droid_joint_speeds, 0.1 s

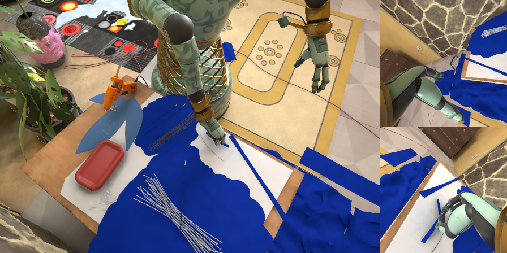R joints 107 -12 10 100 3 31 -12, 417 -53 16, 0 0 -100, 93 36 0, 0, tips 15 32 91, 17 42 92, 5 38 53. L joints 143 51 47 116 86 58 -118, 428 195 267, 0 0 -100, -100 0 0, 81, tips 13 10 103, 18 -89 104, 3 -89 105. Torso joints 179. Camera 803 -272 785, -51 17 -84, 31 95 0

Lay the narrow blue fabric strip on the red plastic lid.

[0.34, 0.03, 0.06, 0.23, 0.02, -0.10, 0.02, 1.00, 0.000, 0.000, 0.000, 0.000, 0.000, 0.000, 0.000, 0.000, 0.000, 0.00, 0.00, 0.00, 0.00, 0.00, 0.00, 0.00, 0.00, 0.000, 0.000, 0.000, 0.000, 0.000, 0.000, 0.000, 0.000, 0.000, 0.000]
